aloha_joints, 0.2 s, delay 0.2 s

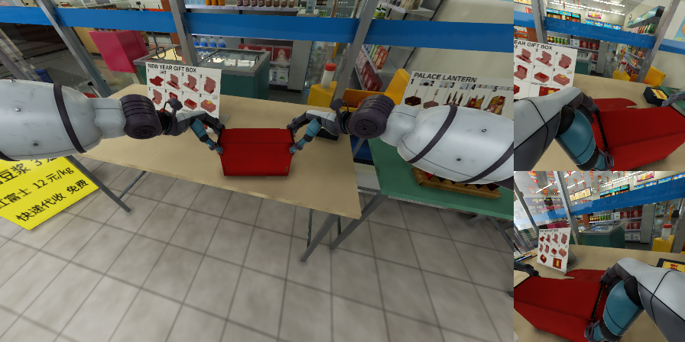R joints 98 62 -74 116 66 -41 72, 731 -128 958, -1 64 -77, 100 1 0, 78, tips 22 9 153, 31 107 155, 5 107 154. L joints 134 61 -117 117 61 -26 89, 730 135 958, 0 -64 -77, -100 -2 1, 77, tips 21 -10 153, 31 -109 155, 5 -105 154. Torso joints 395. Base. Head 0 48. Camera 228 0 1344, 67 0 -74, 0 -100 0
[2.335, 1.064, -2.040, 2.038, 1.070, -0.447, 1.559, 0.65, 0.021, -0.010, 0.153, 0.031, -0.109, 0.155, 0.005, -0.105, 0.154, 1.718, 1.080, -1.288, 2.027, 1.144, -0.711, 1.257, 0.65, 0.022, 0.009, 0.153, 0.031, 0.107, 0.155, 0.005, 0.107, 0.154, 0.395, 0.000, 0.000, 0.000, 0.000, 0.837]

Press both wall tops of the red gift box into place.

[2.315, 1.124, -2.016, 2.134, 0.999, -0.486, 1.605, 0.52, 0.022, -0.040, 0.150, 0.029, -0.089, 0.154, 0.006, -0.095, 0.153, 1.676, 1.139, -1.269, 2.135, 1.067, -0.718, 1.348, 0.53, 0.023, 0.040, 0.150, 0.029, 0.087, 0.154, 0.006, 0.097, 0.153, 0.396, 0.000, 0.000, 0.000, 0.001, 0.837]
